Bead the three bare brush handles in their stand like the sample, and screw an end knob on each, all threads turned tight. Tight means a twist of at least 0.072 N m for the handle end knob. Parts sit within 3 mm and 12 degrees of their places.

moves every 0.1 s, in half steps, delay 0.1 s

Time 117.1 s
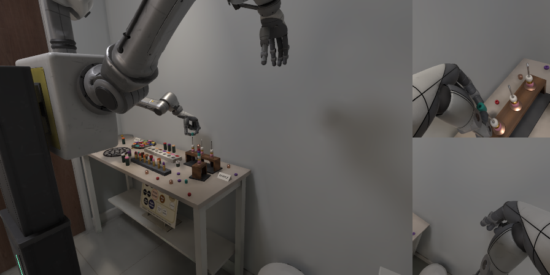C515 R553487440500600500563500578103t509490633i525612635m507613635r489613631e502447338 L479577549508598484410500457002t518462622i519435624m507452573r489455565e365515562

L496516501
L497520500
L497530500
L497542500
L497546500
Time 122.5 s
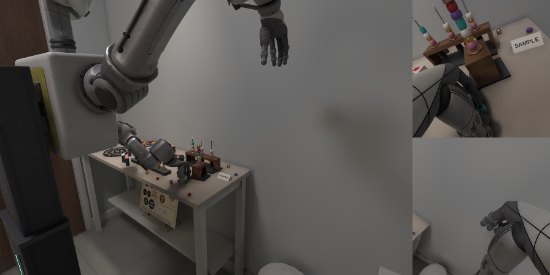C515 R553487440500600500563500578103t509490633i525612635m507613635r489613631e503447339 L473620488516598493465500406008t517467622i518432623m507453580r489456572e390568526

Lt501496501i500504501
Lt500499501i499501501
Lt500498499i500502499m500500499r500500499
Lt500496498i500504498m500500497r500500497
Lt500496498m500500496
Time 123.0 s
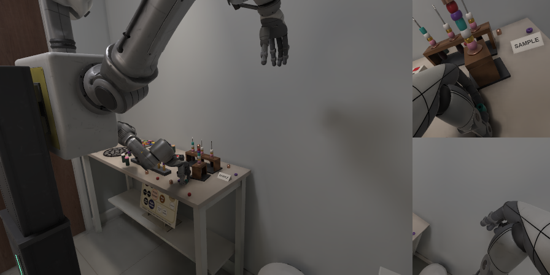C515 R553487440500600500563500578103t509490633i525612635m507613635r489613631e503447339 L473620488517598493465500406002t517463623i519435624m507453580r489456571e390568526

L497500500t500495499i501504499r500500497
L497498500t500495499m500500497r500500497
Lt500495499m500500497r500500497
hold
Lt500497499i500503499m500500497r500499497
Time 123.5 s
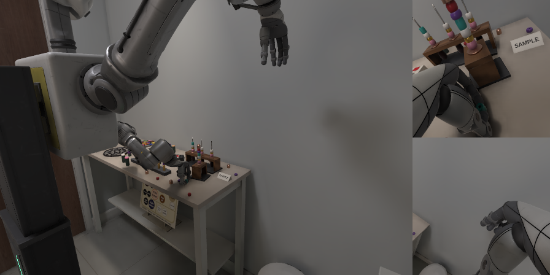C515 R553487440500600500563500578103t509490633i525612635m507613635r489613631e503447339 L473620488516598493465500406001t518462622i519436623m507453575r489456566e390568526

Lt500498499i500502499m500499498r500499498
L497496500t500498499r500499499
L497486500t500498499m500500501r500500501e509492506
L497474500
L497466500
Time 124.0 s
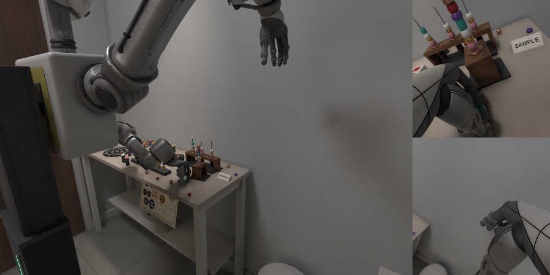C515 R553487440500600500563500578103t509490633i525612635m507613635r489613631e503447339 L473619488516598493465500406002t518462622i519436623m507452572r489455564e391567527

L497462500
L497452500502502499500
L498438501e515476513
L502416506500504500500e521464521
L504398512500506500500e524458525
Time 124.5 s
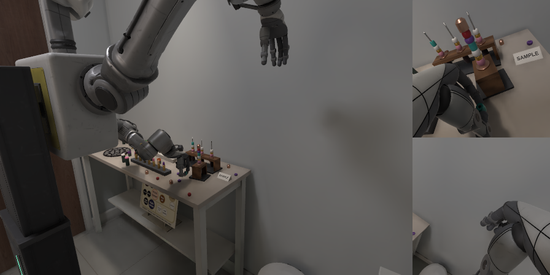C515 R553487440500600500563500578103t509490633i525612635m507613635r489613631e503447339 L473608488517598494464500407002t518463622i519436623m507453573r489455565e393564529

L506390521500506500500e522456526
L507392530500506500500e521446531
L514398545501506502500t500497499i501503499e522412551
L519408558501506502500t499497499i500503499e518374569
L526424573500506500500t499497499e502362572
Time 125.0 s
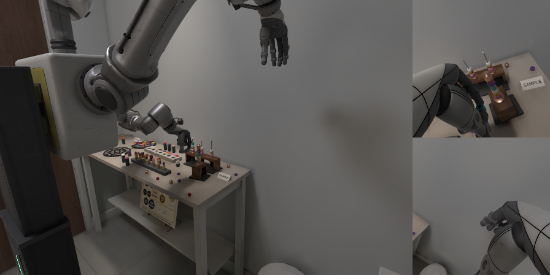C515 R553487440500600500563500578103t509490633i525612635m507613635r489613631e503447339 L476580495516598493459500409002t518462622i519436623m507453573r489455565e398549539

L531442587t499498500e482392559
L534466597500504500500t499498500e470434540
L536488603500506500500t500497499e462468529
L536510603499506498500t500496499i501503499
L534530597499506498500t500495499i501504499m500500499r500499499e469516509
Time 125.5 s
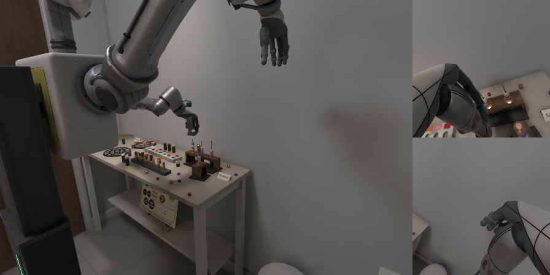C515 R553487440500600500563500578103t509490633i525612635m507613635r489613631e503447338 L485568518515599492454500411002t517463622i519436623m507453573r489455565e394525552

L528542579t500495498i501505498m500499498r500499498e481522502
L518544557t500495499e490522497
L507530530t500495499m500499498r500500498
Lt500495499
Lt499496499
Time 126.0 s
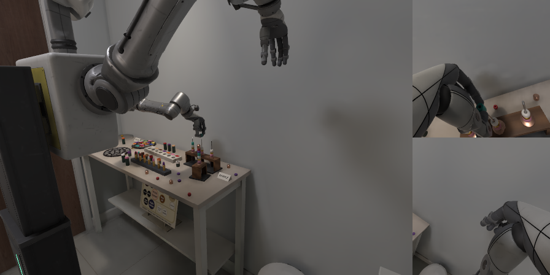C515 R554487440500600500563500578103t509490633i525612635m507613635r489613631e503447338 L492577537515598491452499412002t518462622i519436623m507452571r489454563e389528553

Lt499497499i500503499m500501501r500500501
Lt499497499m500501502r500500502
Lt499497499
L497500500t499497499m500500502r500501502
L497500500t499497499
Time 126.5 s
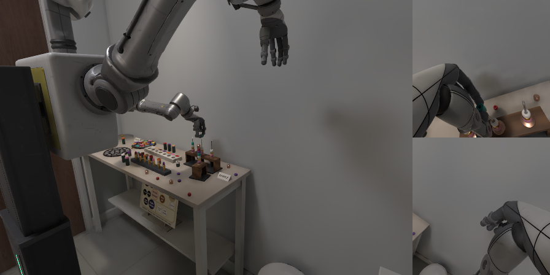C515 R553487440500600500563500578103t509490633i525612635m507613635r489613631e503447338 L492577537515598491452500412002t518462623i519436624m507453572r489455564e389528553

Lt499497499
Lt499497499
Lt499497499
Lt499497499
L497502500t499497499
L497508500t499497499
L498514501t499497499
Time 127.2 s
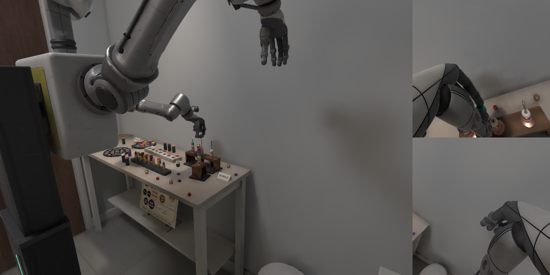C515 R553487440500600500563500578103t509490633i525612635m507613635r489613631e503447338 L492578537515598491452500412002t518462623i519436623m507453573r489456565e389529553

L498516501t499497499
L497524500t499497499
L497538500502500499500t499497499
L497546500t499497499
L497544500t499497499
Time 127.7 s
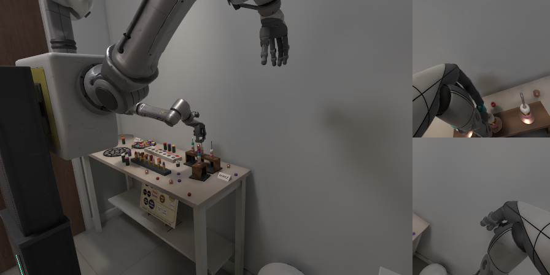C515 R553487440500600500563500578103t509490633i525612635m507613635r489613631e503447338 L492586537515598492452500412002t517462623i519436623m507453573r489456565e389533552

L497530500t499498499i500502499e501514494
L496514498t500499500i500501500
L496502501500498500500t500501500i500499500
L497498500
Lt500501500i500499500
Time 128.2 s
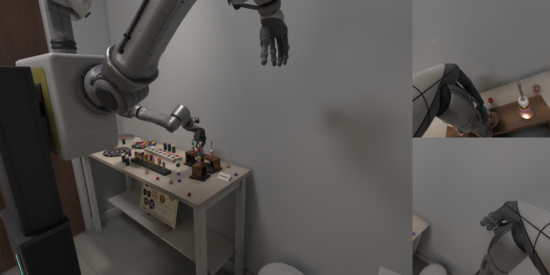C515 R553487440500600500563500578103t509490633i525612635m507613635r489613631e503447338 L492591537515598492453500412003t517463623i519435624m507453573r489456565e388536550

Lt500502500i500498500
Lt499505500i499495500
Lt499508500i499492500m500500503r500501503
Li499494500m500501505r500501505
Lm500500505
